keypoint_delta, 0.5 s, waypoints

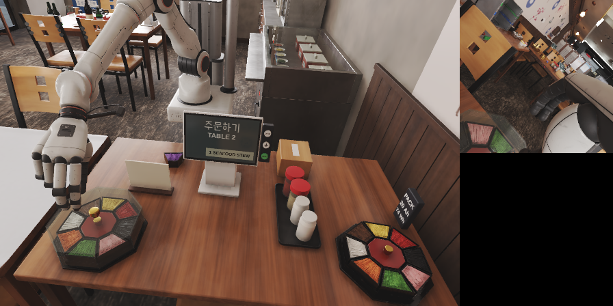R -370 524 495, -7 94 -34, 20 -32 -93, 65, tips 21 23 177, 33 110 178, 9 110 178, -14 58 92, -30 56 83. Base. Camera 719, 3 60 80, 100 -5 0

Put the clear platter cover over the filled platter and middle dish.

R501474505482490436486446449t500499500i500500500m500500500r500499501l500500500 B500500500
